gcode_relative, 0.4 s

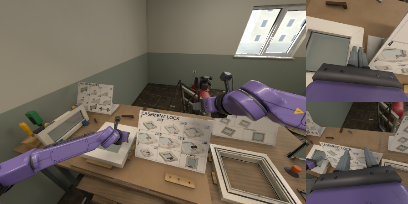R 514 -197 1269, 78 14 -61, 17 -99 0, 44. L 572 182 999, 67 -14 -73, -21 -98 0, 6. Base. Head 2 32. Camera 140 2 1522, 85 2 -53, 3 -100 0

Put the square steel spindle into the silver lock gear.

T2 G91 G1 X-0.7 Y1.0 Z-16.5 A0.0 B0.0 C0.0 S0.5
